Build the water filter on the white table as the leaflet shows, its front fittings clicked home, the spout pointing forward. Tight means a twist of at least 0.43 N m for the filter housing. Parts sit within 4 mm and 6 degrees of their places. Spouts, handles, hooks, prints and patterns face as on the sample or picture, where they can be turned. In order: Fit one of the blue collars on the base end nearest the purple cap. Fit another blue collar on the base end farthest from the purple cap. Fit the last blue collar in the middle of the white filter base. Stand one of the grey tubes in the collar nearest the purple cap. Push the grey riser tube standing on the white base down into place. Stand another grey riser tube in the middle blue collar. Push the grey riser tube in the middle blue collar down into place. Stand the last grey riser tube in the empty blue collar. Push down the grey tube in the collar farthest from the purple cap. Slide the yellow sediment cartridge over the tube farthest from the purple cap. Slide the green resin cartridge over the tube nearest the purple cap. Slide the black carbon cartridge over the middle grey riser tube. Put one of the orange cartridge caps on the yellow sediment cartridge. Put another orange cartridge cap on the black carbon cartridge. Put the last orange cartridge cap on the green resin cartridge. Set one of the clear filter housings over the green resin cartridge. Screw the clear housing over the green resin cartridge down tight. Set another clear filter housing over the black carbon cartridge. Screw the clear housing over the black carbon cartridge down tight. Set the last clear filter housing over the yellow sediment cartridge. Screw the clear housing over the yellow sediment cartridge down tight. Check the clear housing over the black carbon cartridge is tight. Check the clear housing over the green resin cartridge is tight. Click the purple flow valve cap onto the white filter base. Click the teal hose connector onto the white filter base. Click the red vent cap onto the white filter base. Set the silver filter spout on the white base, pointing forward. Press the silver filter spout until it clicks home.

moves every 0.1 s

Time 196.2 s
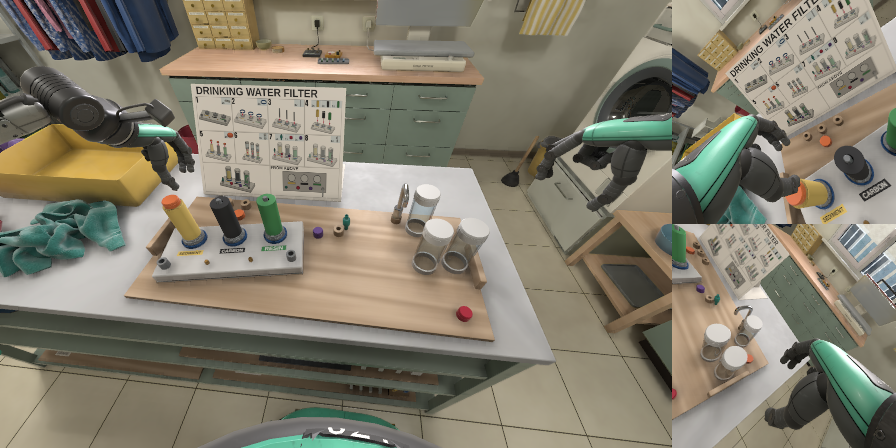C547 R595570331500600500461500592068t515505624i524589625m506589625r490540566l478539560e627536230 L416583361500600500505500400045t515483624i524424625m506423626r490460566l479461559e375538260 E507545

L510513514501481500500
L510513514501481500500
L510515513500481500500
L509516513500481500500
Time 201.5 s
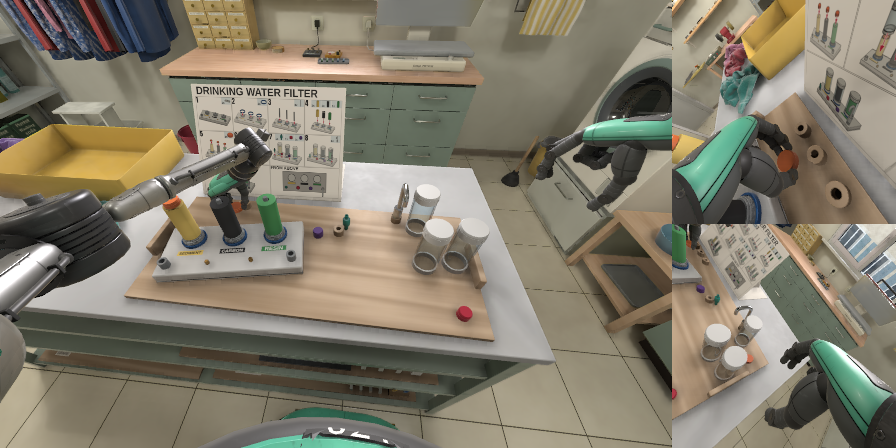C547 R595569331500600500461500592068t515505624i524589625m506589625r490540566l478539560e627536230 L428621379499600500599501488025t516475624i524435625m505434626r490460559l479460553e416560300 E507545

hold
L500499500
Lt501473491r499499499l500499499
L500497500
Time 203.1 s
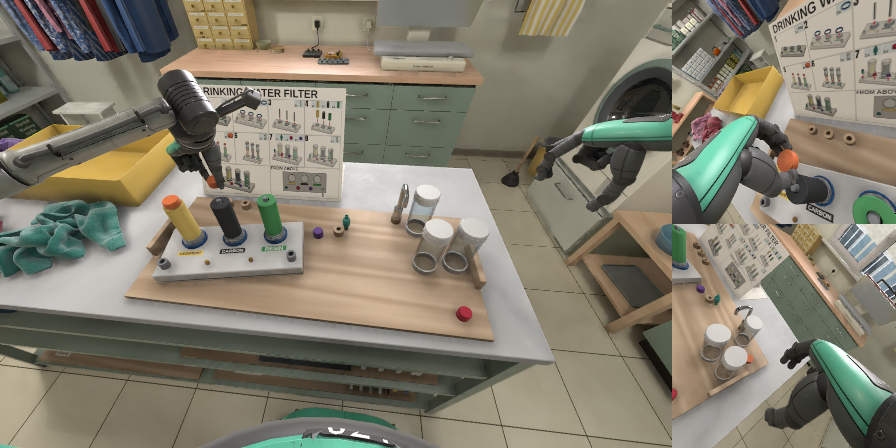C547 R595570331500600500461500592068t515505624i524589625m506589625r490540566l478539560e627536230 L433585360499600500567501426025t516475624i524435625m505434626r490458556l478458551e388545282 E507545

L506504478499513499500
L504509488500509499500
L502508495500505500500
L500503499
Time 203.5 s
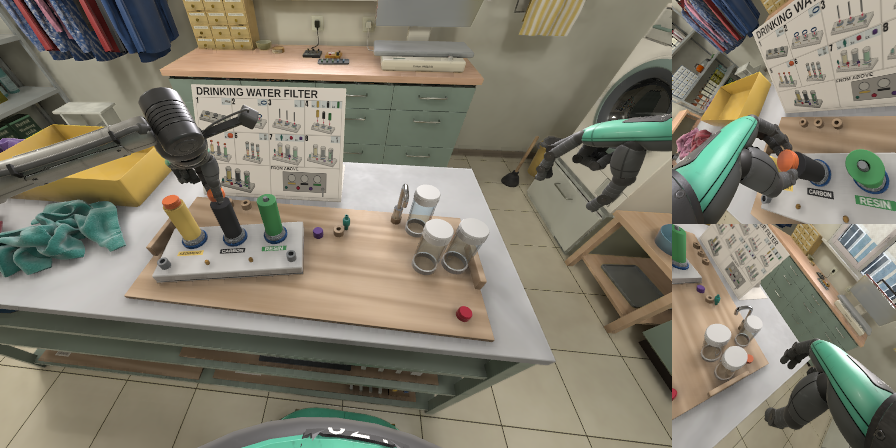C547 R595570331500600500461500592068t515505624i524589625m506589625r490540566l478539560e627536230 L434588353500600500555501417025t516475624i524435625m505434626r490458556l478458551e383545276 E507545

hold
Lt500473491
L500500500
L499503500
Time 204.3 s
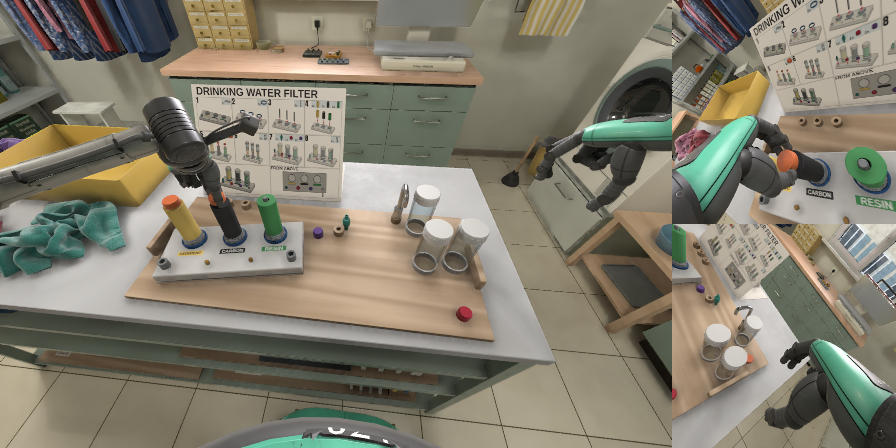C547 R595570331500600500461500592068t515505624i524589625m506589625r490540566l478539560e627536230 L434590354500600500555500417025t514474624i524435625m505434626r490458556l478458551e383545276 E507545

hold
hold
L500504500
L500508500
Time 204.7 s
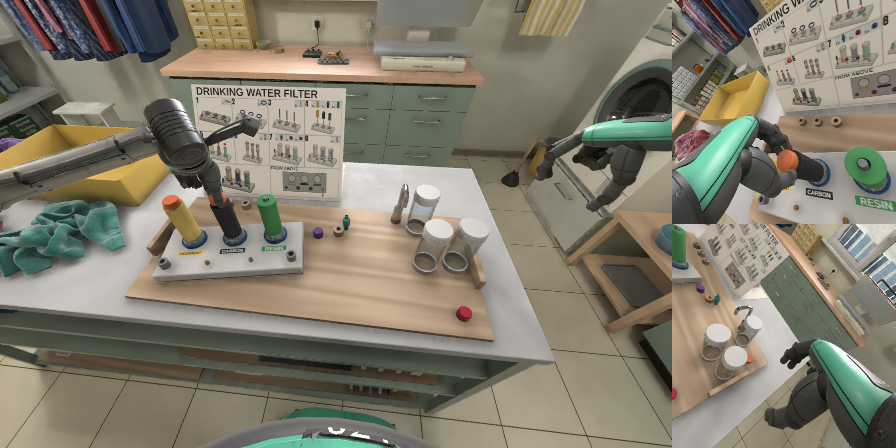C547 R595570331500600500461500592068t515505624i524589625m506589625r490540566l478539560e627536230 L434591354500600500555501417025t514474624i524435625m505434626r490458556l478458551e383545276 E507545

L499510500
L499510500
L499510499t503473491
hold
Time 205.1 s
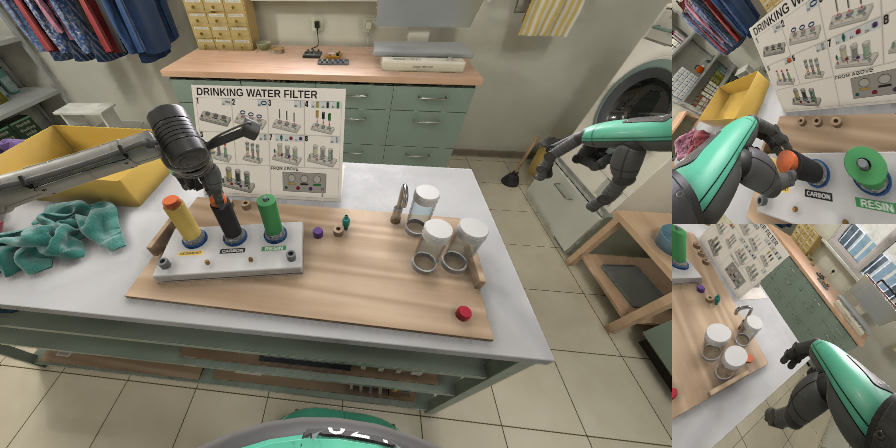C547 R595570331500600500461500592068t515505624i524589625m506589625r490540566l478539560e627536230 L434592354499600502555502417025t514475624i524436625m505435625r490458556l478458551e383546276 E507545

L500509499498500499500
hold
Lt503472491m501514495
R498502502t500504500i500495500m500497500 L500508499
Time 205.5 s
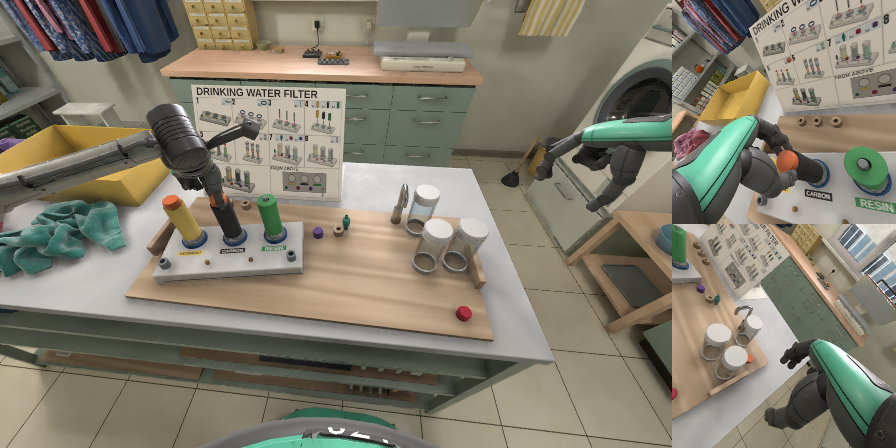C547 R595570331500600500461500592068t515505624i524589625m506589625r490540566l478539560e627536230 L434592354499600501555501417025t514475624i524436625m506435624r490458556l478458551e383546276 E507545

R493511509t500510500i500490500m500492500 L501505499
R487522517t500502500i500497500m500495500 L502501500t502478494i498509498m500510497
R482532524t501506500i500497500r500500499l501500499 Lt500493498i499503499m499504499
R480537527t500501500i500498500m500498500r500499500l501500500 L501501501t500501500i500500499m499500500
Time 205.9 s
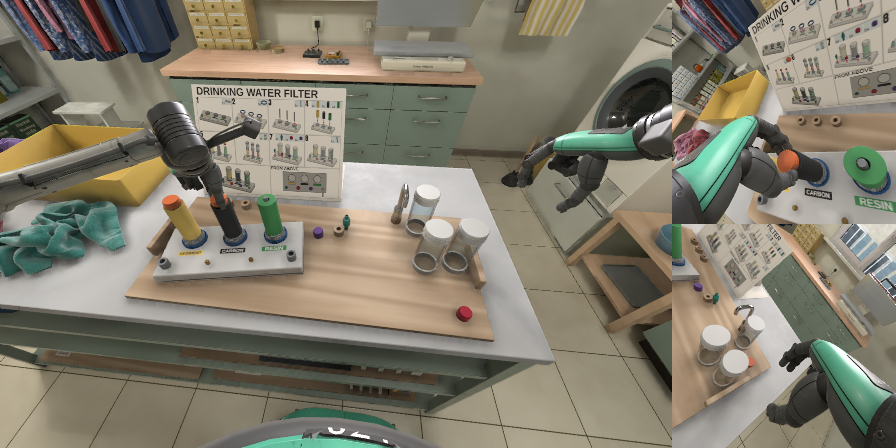C547 R590578337500600500461500592057t515511624i524583625m506583625r490540566l479539560e626539236 L434592354500600500555500417026t515476624i524436625m506434625r490458556l478458551e384546276 E507545

R479538527500500500500t500504500i500495500m500495500r500500501 Lt500501500i500499500m500499500
R479538526t500504500i500495500r500500501 Lt500501500i500498500m500498500
R479539525t500504500m500495500 Lt500501500i500497500m500497500
R480541525500500499500t500505500m500498500r500500499l500500499 Lt500504500i500493500m500494500r500501501l500501501
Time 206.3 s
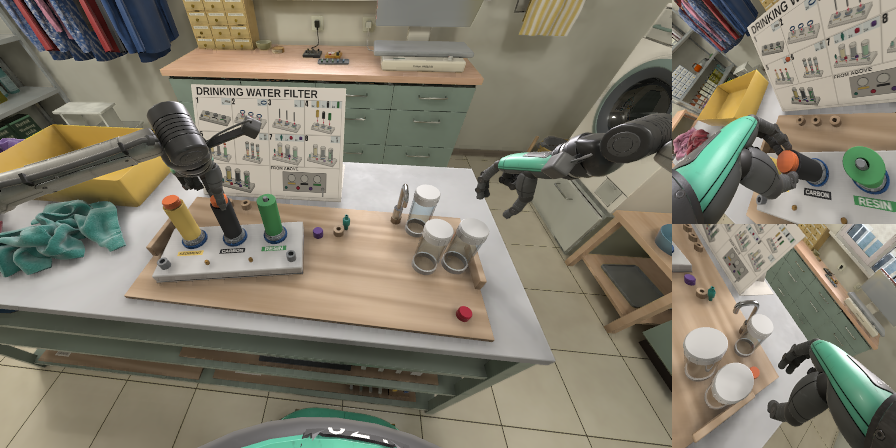C547 R581595348500600499461501592047t515516624i524577625m506578625r490540566l479539560e622547249 L434592354500600500555500417030t514478624i524433625m506433624r490458556l478458551e384546276 E507545

R481543523t500501500m500498500l500501500 Lt500507500i500491501m500490501r500503503l500500503
R483543521t500502500i500499500m500498500e485516523 L500498500t500504500m501489501r500502506l500501504
R487542517500501500500t501508499i500496500m500495499r500500498l500501499 L500488500i500496500m500494501l501503504
R491539512t500500501i500500501m500501500r500500501l500499500 L498478500500501500500m500499500r500500503l501502504
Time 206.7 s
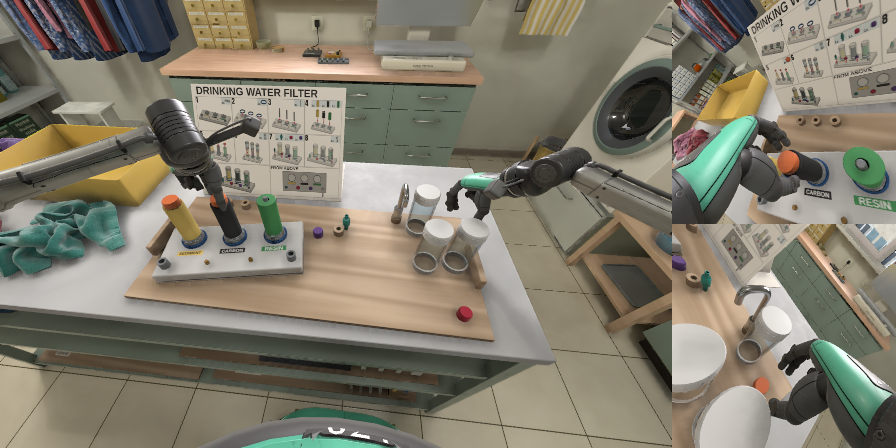C547 R574613357501600498461502592041t515519624i524576625m506575625r490540565l479540559e615554259 L434590354500600500555500417045t514483624i524425626m506422625r490460561l478460555e384545276 E507545

R495532506t500498500m500502500r500500501l500499500 L489475500500506500500r500500502l501501504
R498523503 L478477501500513500500r500500502
R499512501t500498500 L469480502500517500500m500501500r500500502
L464484502500518500500r500500502l500500501
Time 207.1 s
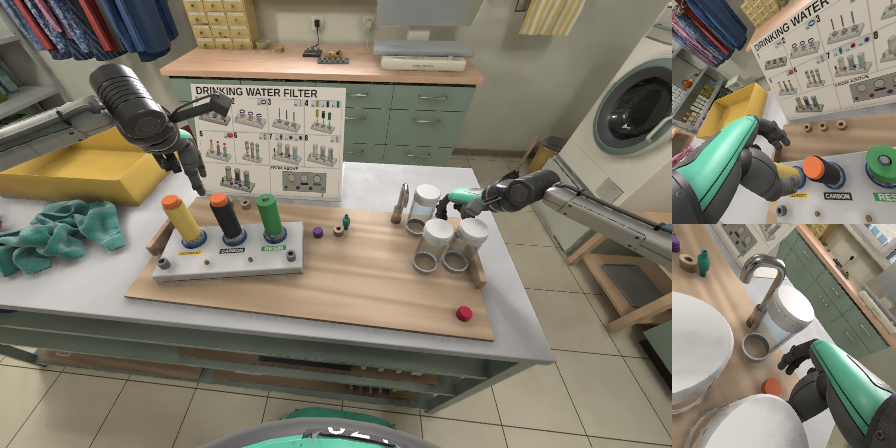C547 R573624359501600498461502592044t515518624i524577626m506577625r490540566l478539559e612559261 L426580354500600499541500409045t514483624i524424625m506423625r490460564l479461559e378540269 E507545

R500500499 L463487503501517500500r500500502
L463488504501517500500
L463488504500518500500
L462489503500518500500
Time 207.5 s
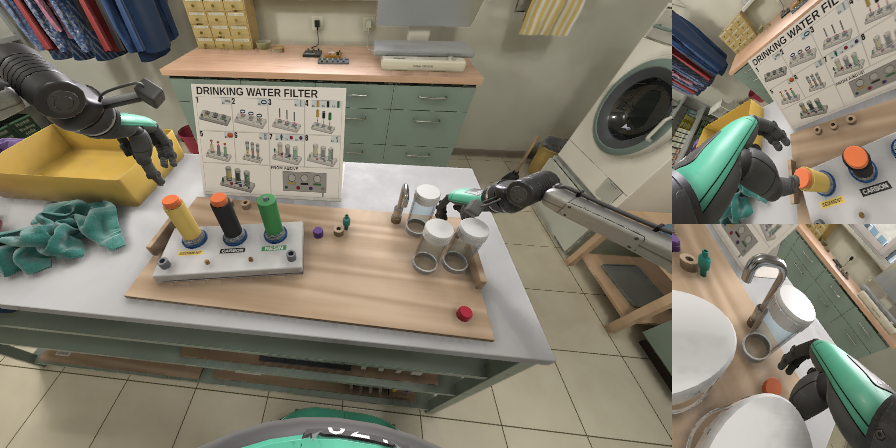C547 R573624359501600498461502592044t515517624i524577626m506577625r490540566l478539559e612559261 L410575356500600500516500401044t514483624i524424625m506424625r490460566l479461559e374535256 E507545

L461489503500518500500
L461490503500518500500
L462491504500518500500
L462491504500518500500
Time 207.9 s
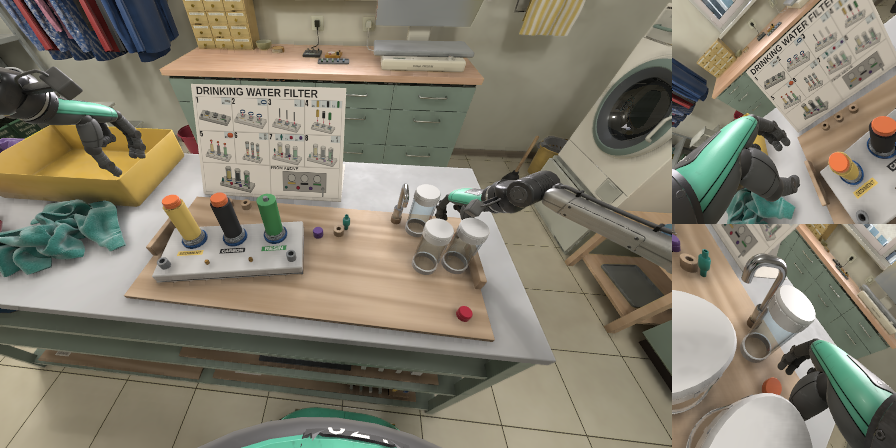C547 R573624359501600498461502592044t515517624i524577626m506577625r490540566l478539559e612559261 L393570357500600500489500401044t514483624i524424625m506424625r490460566l479461559e373532251 E507545

L462491504500518500500
L461492503500518501500
L460493503500518501500
L461495504500518501500
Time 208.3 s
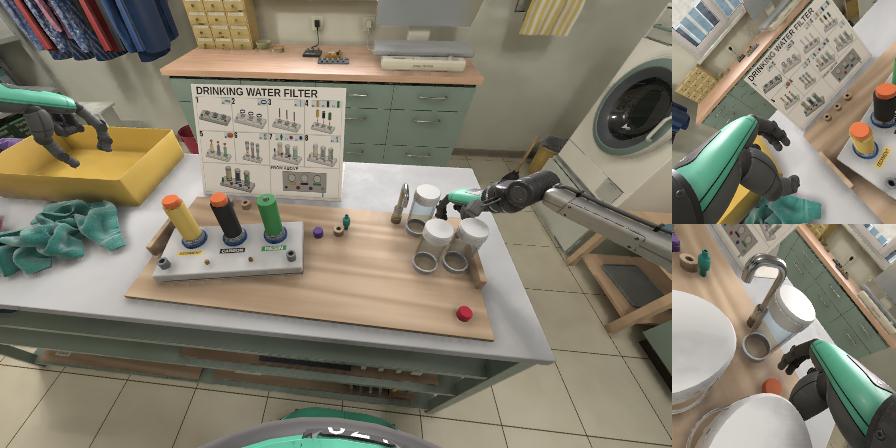C547 R573624359501600498461502592044t515517624i524577626m506577625r490540566l478539559e612559261 L376567358500600500463500407044t514483624i524424625m506424625r490460566l479461559e374534256 E507545

L464498504500517501500
L468502503500515500500e509502527
L477507502500512500500
L486508501501508501500
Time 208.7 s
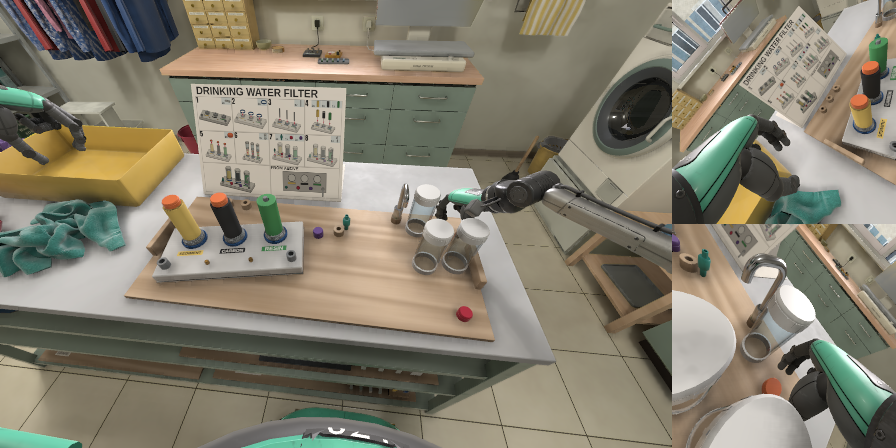C547 R573624359501600498461502592044t515517624i524577626m506577625r490540566l478539559e612559261 L363568359501600500443501418044t514483624i524424625m506424625r490460566l479461559e377535266 E507545

L494507500500504501500
hold
hold
hold
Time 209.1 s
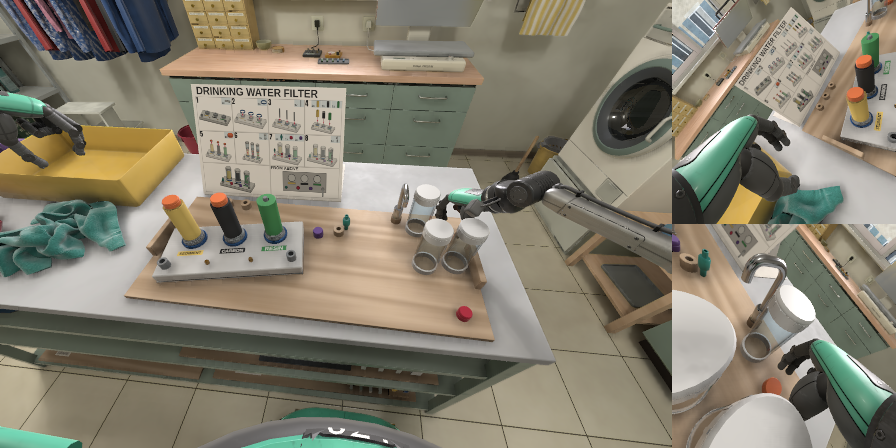C547 R573624359501600498461502592044t515517624i524577626m506577625r490540566l478539559e612559261 L361570360500600500440500420044t514483624i524424625m506424625r490460566l479461559e378536268 E507545

hold
L499500500
hold
L499500500
hold
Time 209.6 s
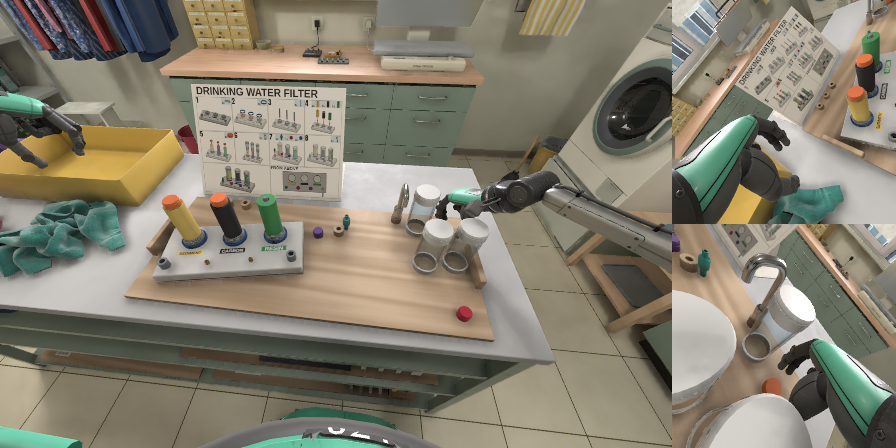C547 R573624359501600498461502592044t515517624i524577626m506577625r490540566l478539559e612559261 L361570360500600500440500420044t514483624i524424625m506424625r490460566l479461559e378536269 E507545

hold
hold
R501507500
R502514501
R501517501
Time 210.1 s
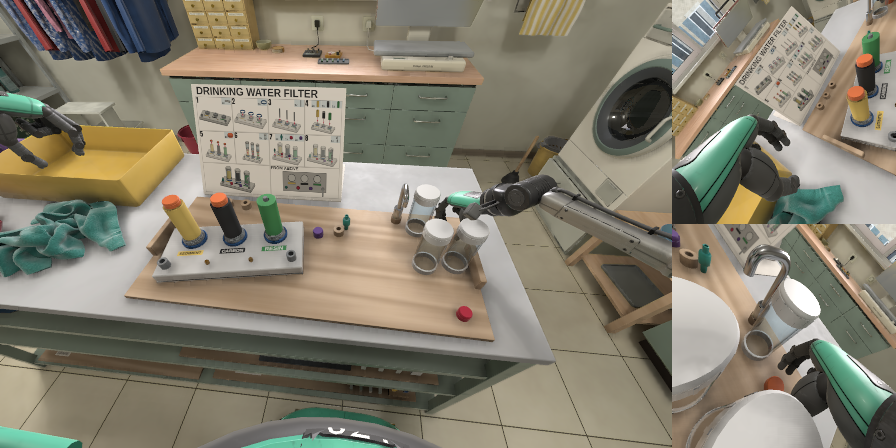C547 R573627359501600498461502592044t515517624i524577626m506577625r490540566l478539559e612560261 L361570360500600500440500420044t514483624i524424625m506424625r490460566l479461559e378536269 E507545

R501515500
R500509499
R500503500
hold
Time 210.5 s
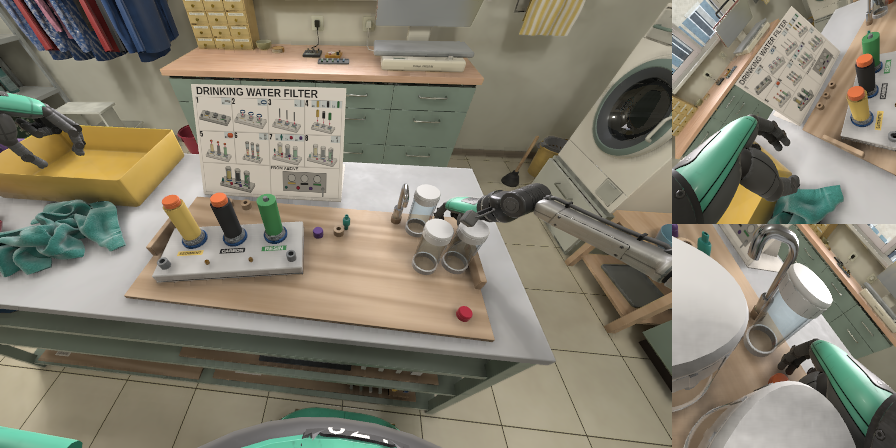C547 R573631359501600499461502592044t515517624i524576626m506577625r490540566l478539559e611561262 L361570360500600500440500420044t514483624i524424625m506424625r490460566l479461559e378536269 E507545

Rt500503500i500496499m500498500
Rt500505500i500494500m500495500
hold
Rt500505500i500495500m500495500
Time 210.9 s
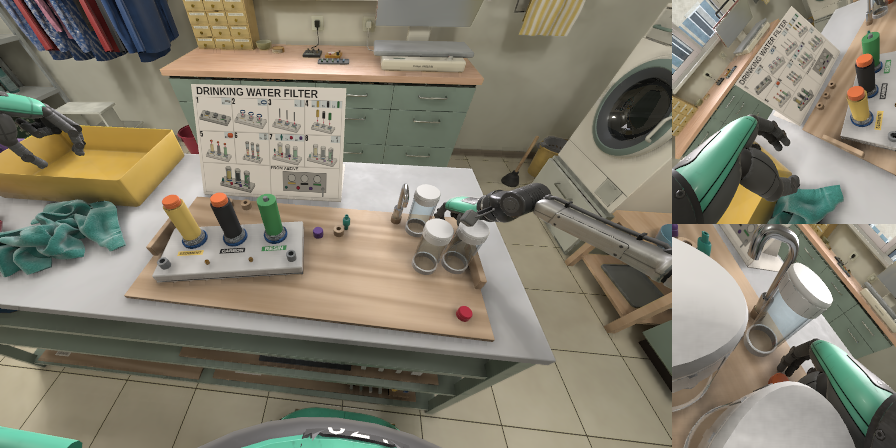C547 R573631359501600498461502592038t515519625i524572626m506573625r490540566l478539559e611561262 L361570360500600500440500420044t514483624i524424625m506424625r490460566l479461559e378536269 E507545

Rt500505500i500494500m500496500
Rt500505500i500494500m500496501
Rt500506500i500494500m500496500
Rt500507500i500494500m500495500
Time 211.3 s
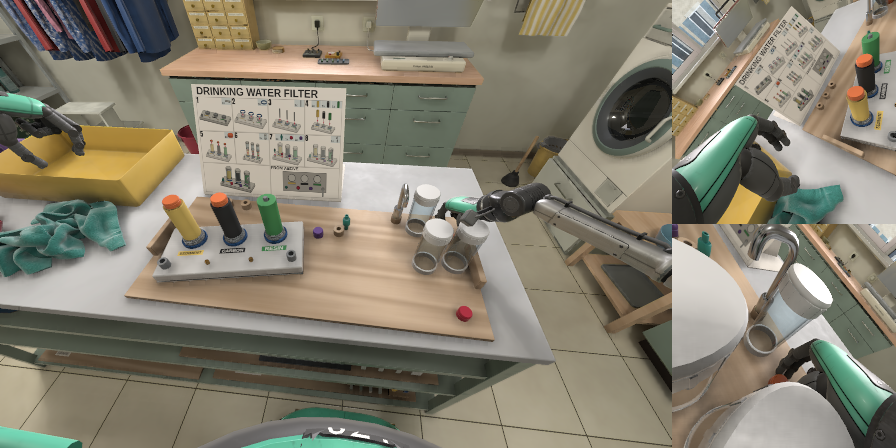C547 R573631359501600498461502592030t515521625i524566626m506568626r490540566l478539559e611561262 L361570360500600500440500420044t514483624i524424625m506424625r490460566l479461559e378536269 E507545

Rt500502500i500498500m500494500
Rt500502499i500499499m500495500
Rt501510498i499494498m500498499
Rt502522495i498489497m500494497r500500497l501501498
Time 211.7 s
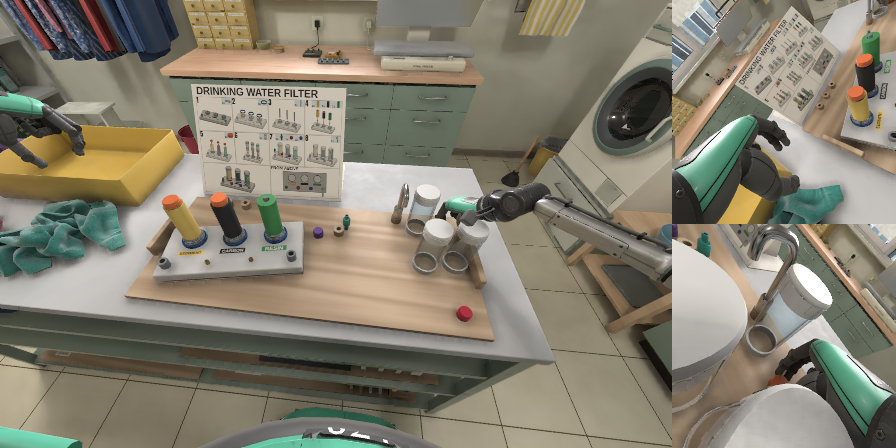C547 R573631359501600498461502592028t515521625i524564625m506564626r490540566l478539559e611561262 L361570360500600500440500420044t514483624i524424625m506424625r490460566l479461559e378536269 E507545

Rt503532491i498485496m500490495
Rt503534489i498485495m499488495r500500497l501501497
R500500500i498484495r500500497
R500492500m499488494r500500497l500500498
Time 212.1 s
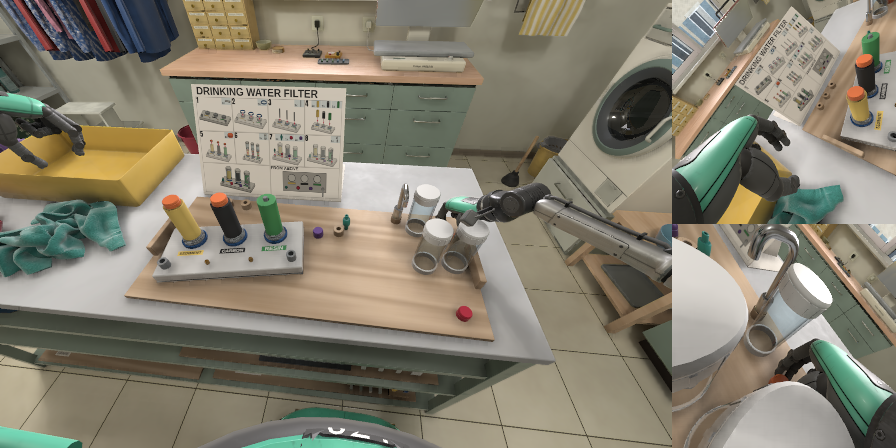C547 R573631359501600498461502592024t514524625i525563626m506564625r490540563l479540556e611561262 L361570360500600500440500420044t514483624i524424625m506424625r490460566l479461559e378536269 E507545

R500483500i497484494r500500497l500500498
R500478500m500487494r500500497l500500498
R500479499
R500486499r500501497l500501498
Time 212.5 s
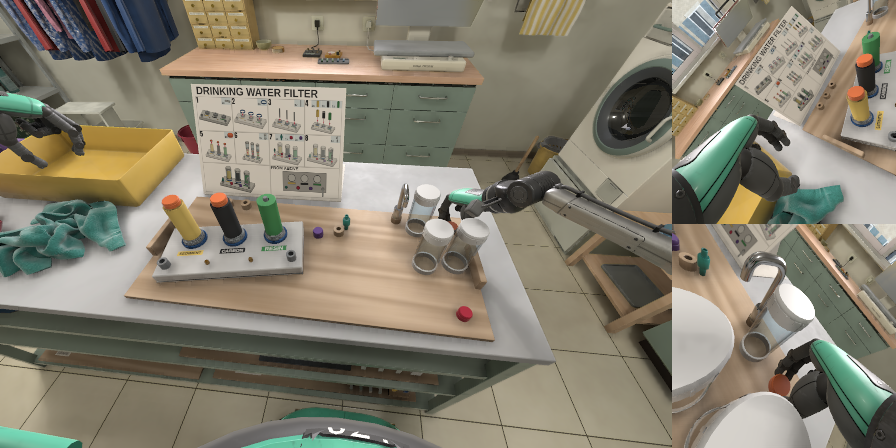C547 R573623359501600498461502592024t514524625i525563626m506564625r490540559l479540554e612559261 L361570360500600500440500420044t514483624i524424625m506424625r490460566l479461559e378536269 E507545

R500495500
hold
Rr500501499l500501498
R500497500
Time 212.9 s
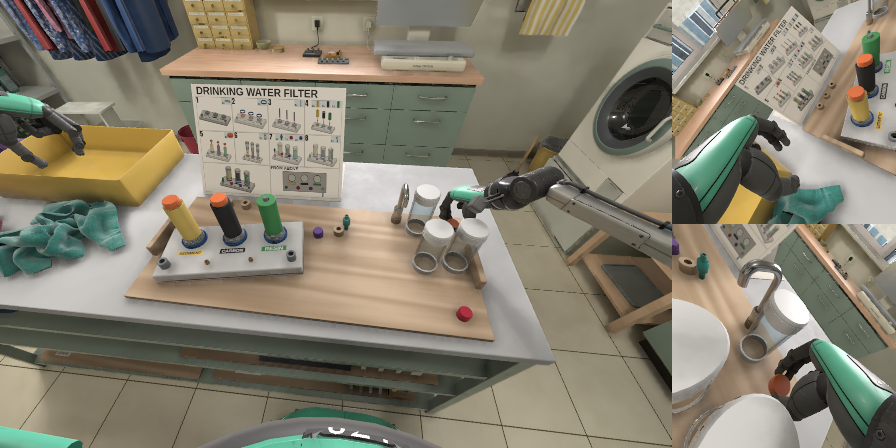C547 R573622359501600498461502592024t514524625i525563626m506564625r490541557l478541552e613558261 L361570360500600500440500420044t514483624i524424625m506424625r490460566l479461559e378536268 E507545

R499485499
R498470499t504531489r499501499e505487500
R496458499e505483502
R494452499
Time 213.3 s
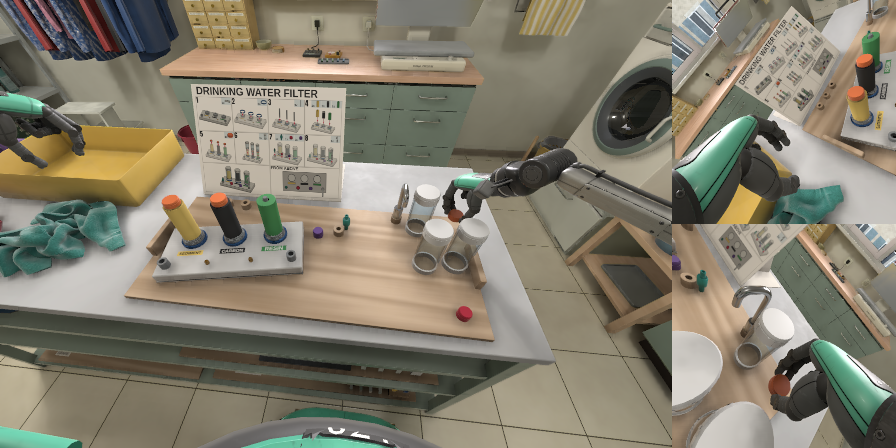C547 R572611359501600499461502592024t514524625i525563626m506564625r490542556l478542551e614554261 L361570360500600500440500420044t514483624i524424625m506424625r490460566l479461559e378536269 E507545

R488450499
R483451499
R477453499
R471458498
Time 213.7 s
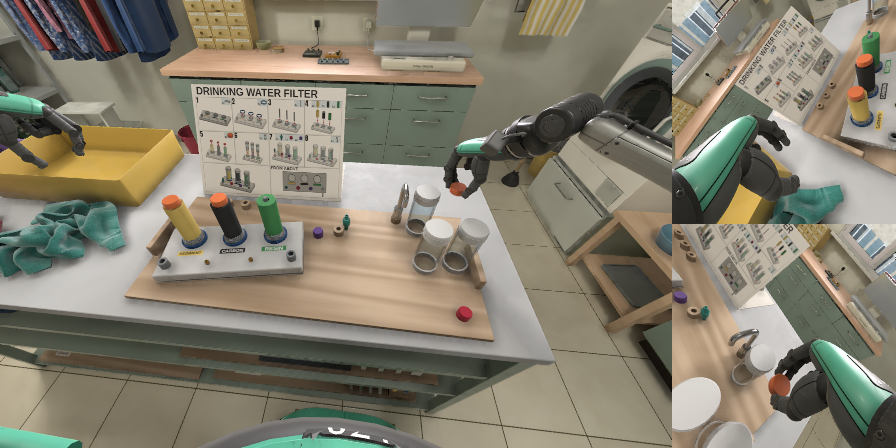C547 R565590359501600499462502592024t514524625i525563626m506564625r490542556l478542551e614548263 L361570360500600500440500420044t514483624i524424625m506424625r490460566l479461559e378536269 E507545

R464463498
R459469498500499500500e487488520
R454476498
R451482497
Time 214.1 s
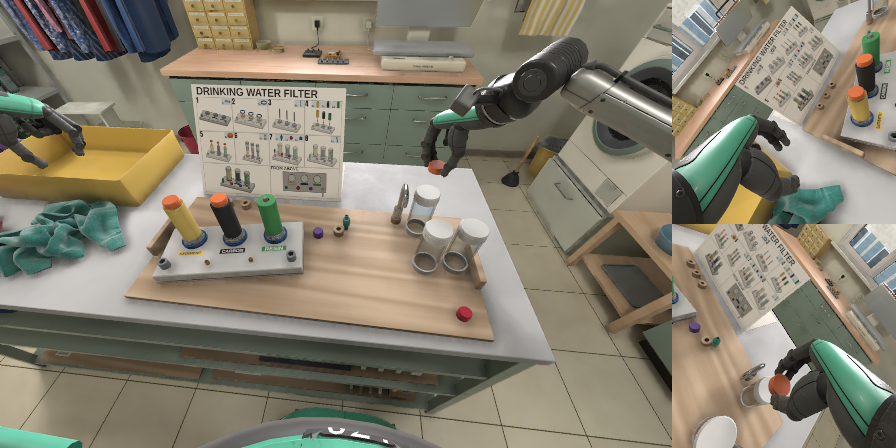C547 R548576358501600499461502592024t514524625i525563626m506564625r490542556l478542551e609544272 L361570360500600500440500420044t514483624i524424625m506424625r490460566l479461559e378536269 E507545

R449489497
R448495498
R448500498t505531490i496483494r500501499
R448503497e471497522
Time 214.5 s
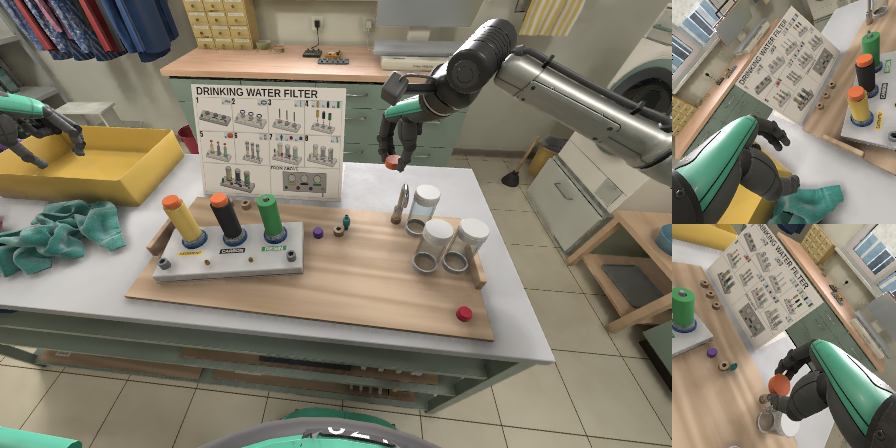C547 R526573357502600499461502592024t514524625i524564626m506564625r490542556l478542551e598544282 L361570360500600500440500420044t514483624i524424625m506424625r490460566l479461559e378536269 E507545

R448505497
R448506498500500500500
R448507498
R448508497
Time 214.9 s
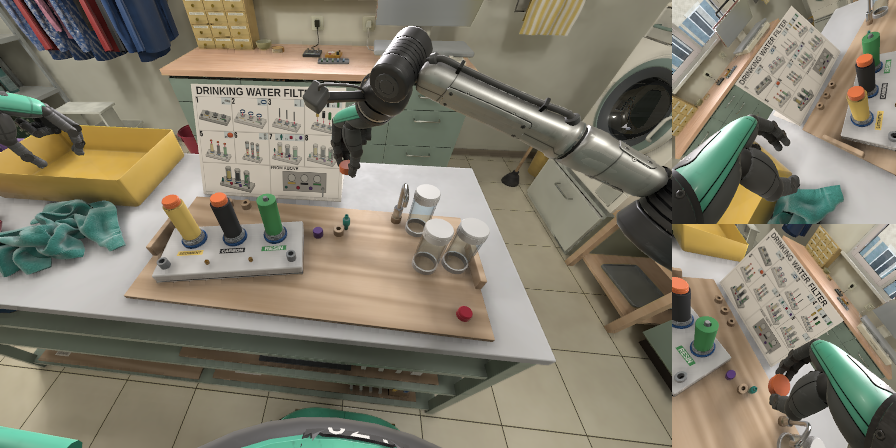C547 R503576357502600499461502592025t516524625i523564626m505564625r490543556l478542551e583543290 L361570360500600500440500420044t514483624i524424625m506424625r490460566l479461559e378536269 E507545

R448509497
R449510498e459499511
R449511498e458498509
R450512497t502531489i498482494m500488495
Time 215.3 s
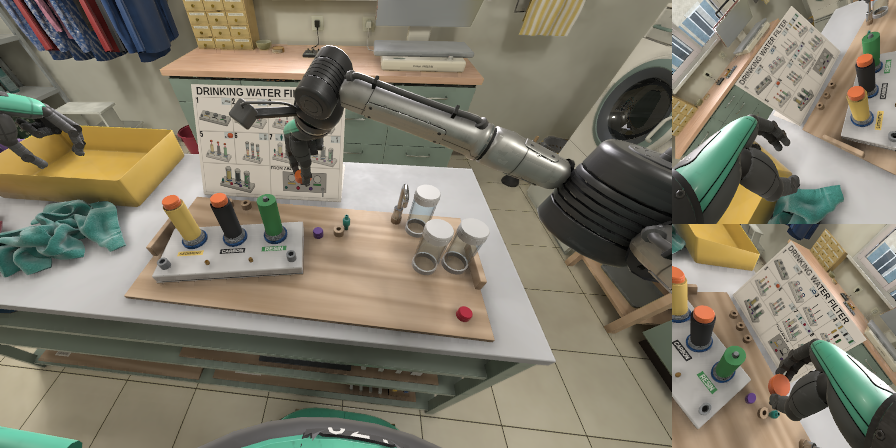C547 R480580356502600499461502592025t516524625i523564626m505564625r490543556l478542551e564543295 L361570360500600500440500420044t514483624i524424625m506424625r490460566l479461559e378536269 E507545

R454514497
R459515498e464493501
R471516498e474487501
R483514499e485490500
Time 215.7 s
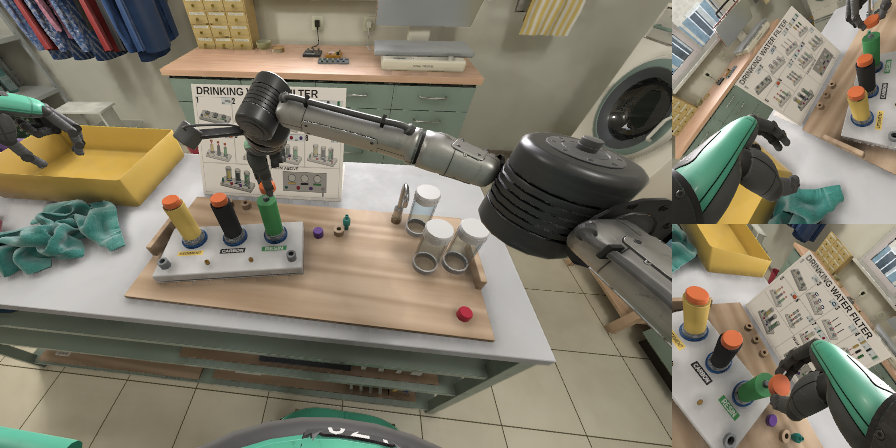C547 R463587355502600499461502592025t515524625i524564626m506564625r490543556l478542551e549541296 L361570360500600500440500420044t514483624i524424625m506424625r490460566l479461559e379536268 E507545

R493509500e493496500
hold
hold
hold
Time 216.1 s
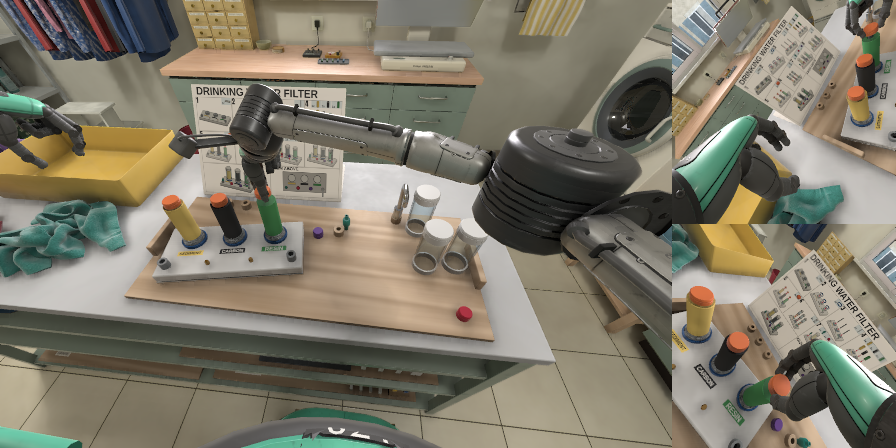C547 R461589355502600500461501592025t515524625i524564626m506564625r490543556l478542551e547540296 L361570360500600500440500420044t514483624i524424625m506424625r490460566l479461559e378536269 E507545

hold
hold
R501503500
R501506500
R501507500
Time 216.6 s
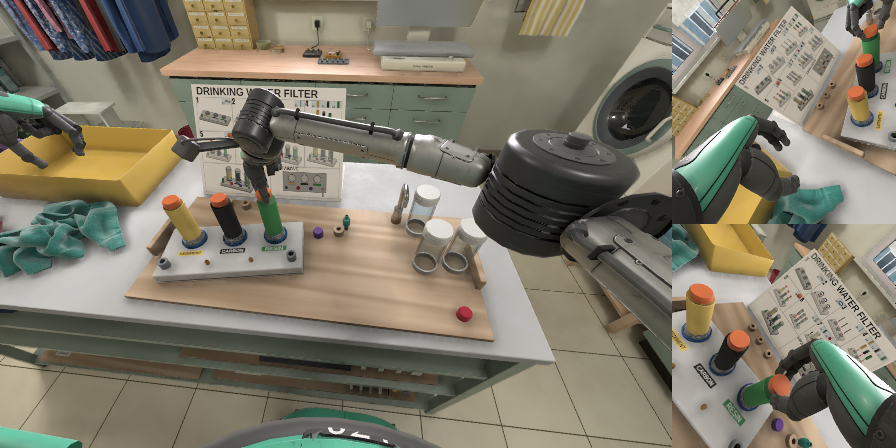C547 R461591355502600500461501592025t515524625i524564626m506564625r490543556l478542551e547541296 L361570360500600500440500420044t514483624i524424625m506424625r490460566l479461559e378536269 E507545

R501506500
R500504500
hold
hold
hold
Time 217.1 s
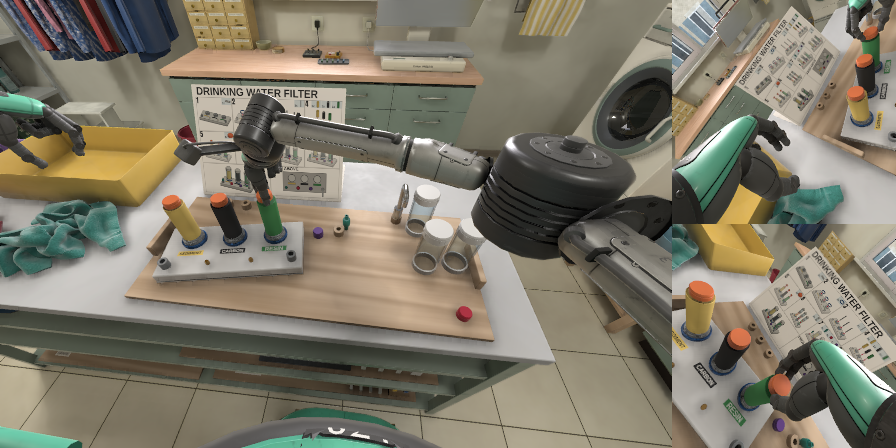C547 R461592355502600500461501592024t515524625i524564626m506564625r490543556l478542551e547541296 L361570360500600500440500420044t514483624i524424625m506424625r490460566l479461559e378536269 E507545

R500504500
R501507500
R501509500
R501510500
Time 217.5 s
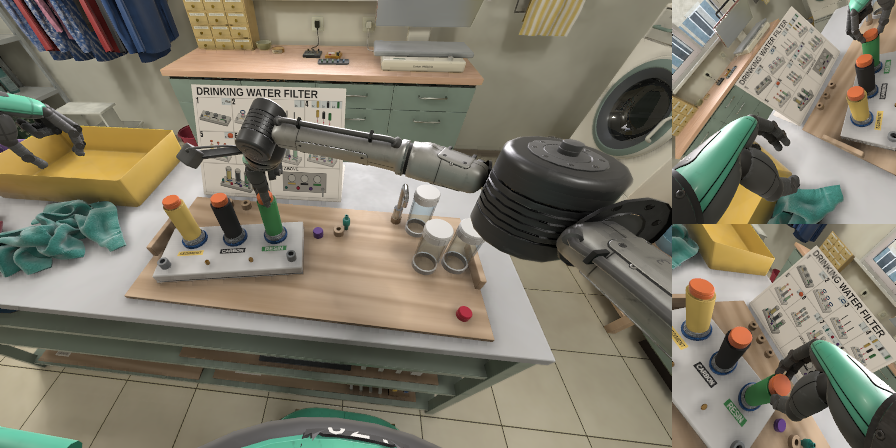C547 R461593356501600500461501592024t514524625i524564626m506564625r490543556l478542551e547542296 L361570360500600500440500420044t514483624i524424625m506424625r490460566l479461559e378536269 E507545

R501509500
hold
hold
R501504501 Lt501505500i500494500m500494500
R500501501t502524493i498487496m500491497 Lt501511500i500488500m500489500
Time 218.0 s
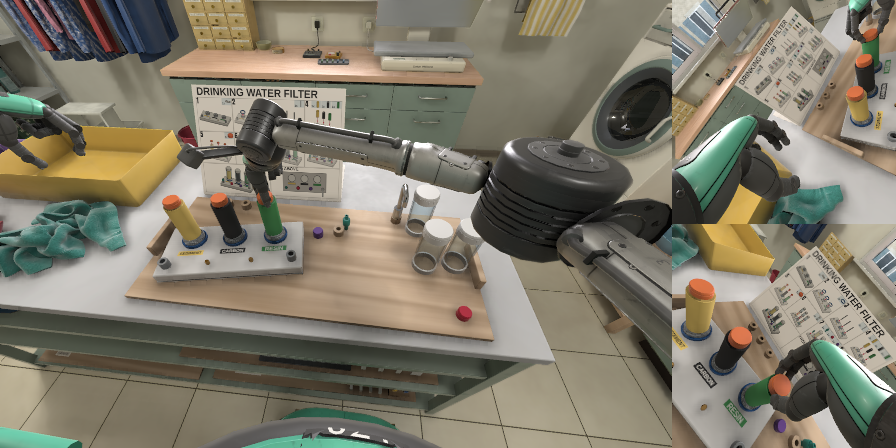C547 R461593356501600500461500592024t514524625i524563626m506564624r490543556l478542551e548542296 L361570360500600500440500420049t515485624i524421625m506421625r490460566l479461559e378536269 E507545

R500500501t500508499i499495499m500497499 Lt500511500i500488500m500489500
Rt500499500i500501500m500501500 Lt500508500m500493500
Rt500499500i500501500m500501500
Rt500499500i500502500m500502500
Rt500499500i500502500m500502500
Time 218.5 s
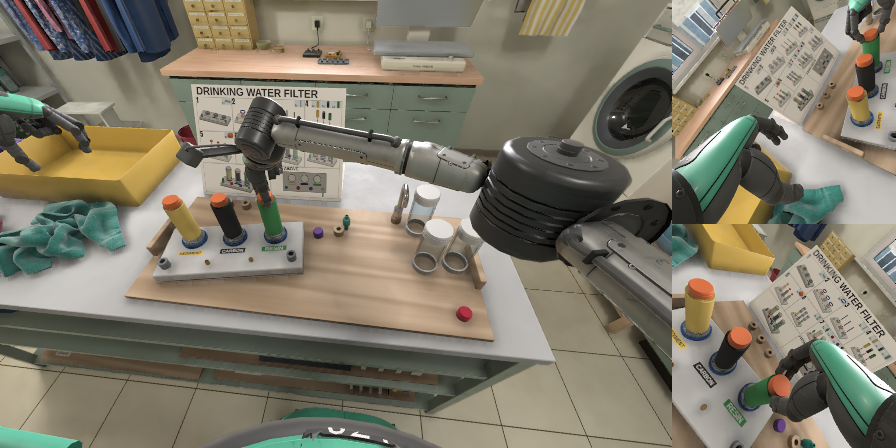C547 R461593356502600500461501592029t514521625i524565626m506566625r490543556l478542551e547542296 L361570360500600500440500420069t515495624i524411625m506412625r490460566l479461559e378536269 E507545

Rt500496500i500507500m500506500r500499501l500499501
Rt501493499i499513499m500513500r500499502
Rt501495499i500510499m501514500r500498506l501498505
Rt501499499i500505499m501506500r500499504l501499504
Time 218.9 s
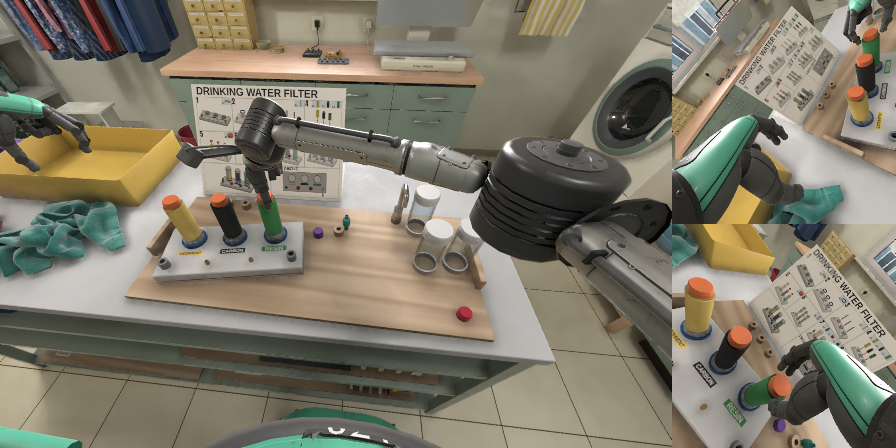C547 R461594355502600500461501592046t515516624i523576625m506577625r490542558l478540552e547542296 L361570360500600500440500420069t515495624i524411625m506412625r490460566l479461559e378536269 E507545

Rt500501500m501500500l501498504
Ri500499500r500498503l500499505
Rm500498501r500498504
Rl500501503
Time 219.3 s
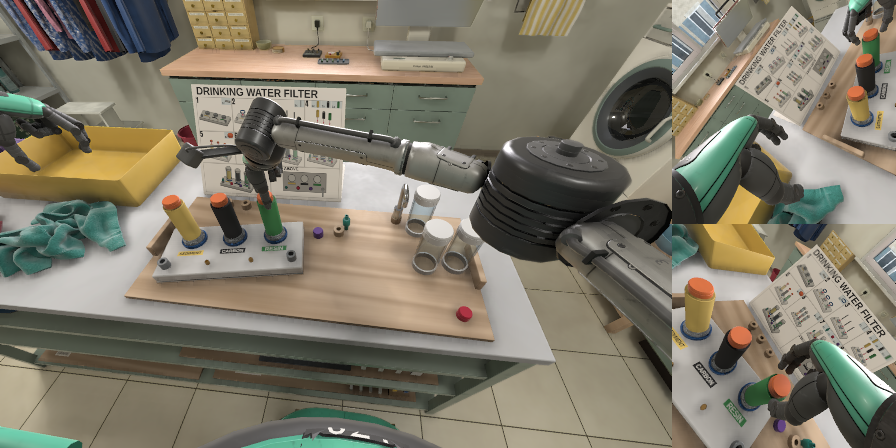C547 R461594355502600500461501592045t515517624i524576625m507577625r490539563l478538559e547542296 L361570360500600500440500420069t515495624i524411625m506412625r490460566l479461559e378536269 E507545

Rr500500502l501501501
Rr500501501
Rr500501501 L503499499
Rr500501501 L517501498500499500500
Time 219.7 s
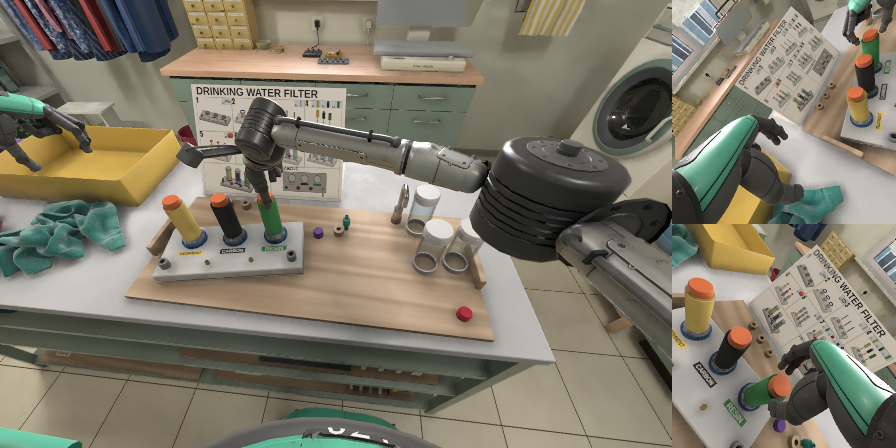C547 R461594355502600500461501592044t515517624i524576625m507576626r490540565l479539560e547542296 L362570360500600500440500420069t515495624i524411625m506412625r490460566l479461559e378536268 E507545

R500498500 L533502496500497500500
R501488500 L546504493500495500500
R504478499 L554504492500494500500
R518475496 L557504492500494499500
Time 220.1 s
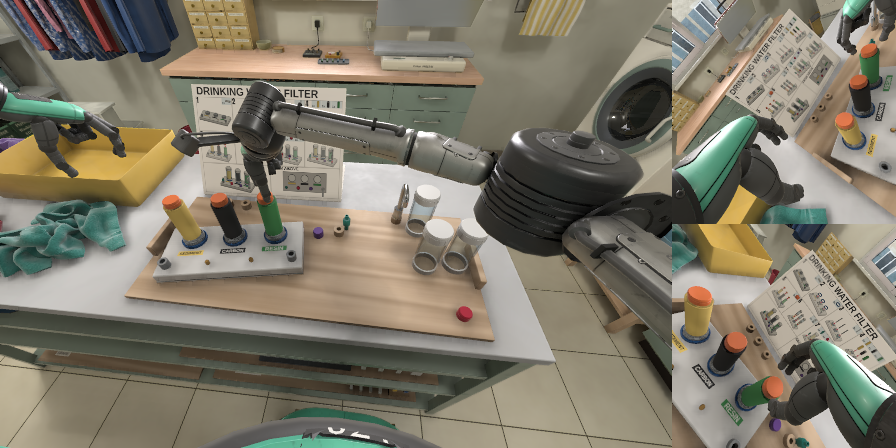C547 R463587355502600500461501592044t515517624i524576625m507576626r490540566l479539560e548540296 L382572357499600500447500415069t515495624i524411625m506412625r490460566l479461559e374535258 E507545

R534479493e537489502 L557504492500494499500
R546483491e548491499 L556504492500495500500
R551486490e551495495 L556504493500495500500
R552487490e550496491 L556503493500494499500
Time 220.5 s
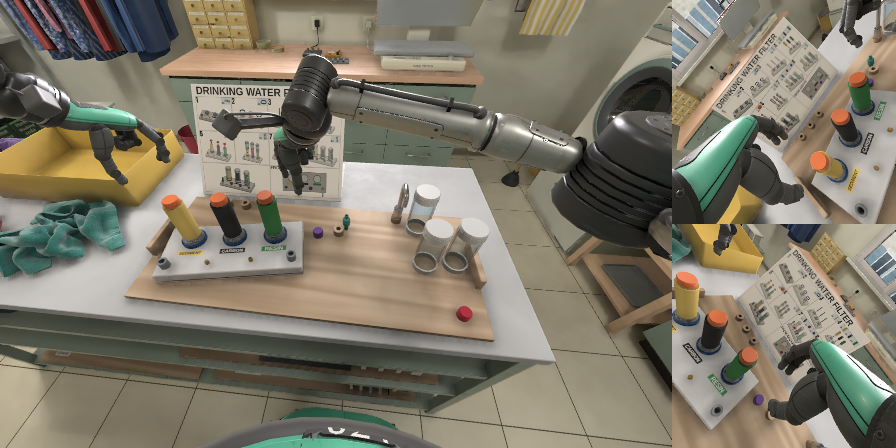C547 R482580351501600500461501592044t515517624i524576625m507576626r490540566l479539560e567537296 L406573355499600500454500411069t515495624i524411625m506412625r490460566l479461559e373533253 E507545

R552490489e549497487 L556505492500494499500
R552490489e549497483 L555504493500494499500
R552491490500500500500e546498480 L555504493500494500500
R553492490e544499477 L555504493500494500500
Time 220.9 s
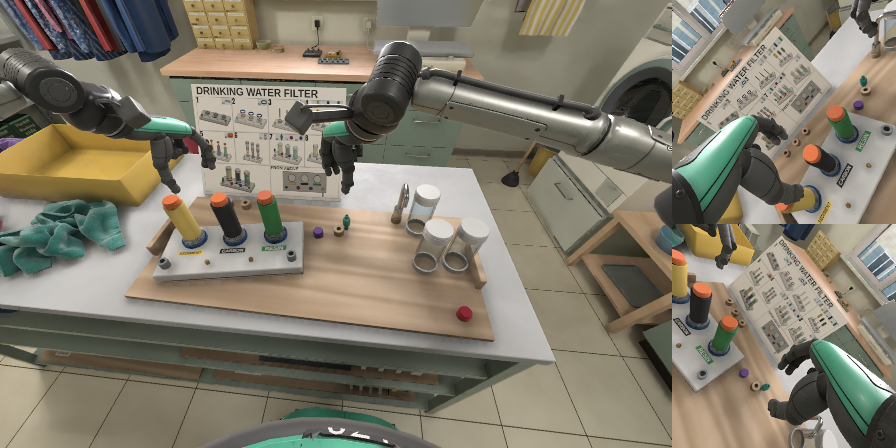C547 R504576347501600500461500592044t515517624i524576625m507576626r490540566l479539560e588536289 L431575352499600500462500407069t515495624i524411625m506412625r490460566l479461559e374536258 E507545

R553491490e543498473 L555503493500494500500
R553492489 L555504493500494500500
R552491489 L554503493501494499500
R552492489 L554504493500494499500e521512536
